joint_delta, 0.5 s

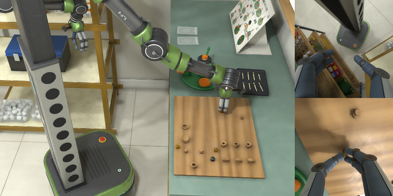R joints 32 31 38 39 -71 80, 568 -456 883, -3 -5 -100, -58 -81 6, 0, tips 0 -8 145, 12 11 147, -12 7 146. L joints -6 -48 128 -15 -95 -74, 117 188 961, -9 -39 -92, -24 90 -36, 49, tips 0 34 146, 12 -32 146, -12 -33 147. Torso joints 825. Base. Camera -291 -1390 2118, 33 64 -69, 89 -46 -1

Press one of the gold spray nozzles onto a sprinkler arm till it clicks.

R496469599489452551500t500505498i500493497m500496498 L501500500500500499501t500500500i500500500m500499500 B500500500
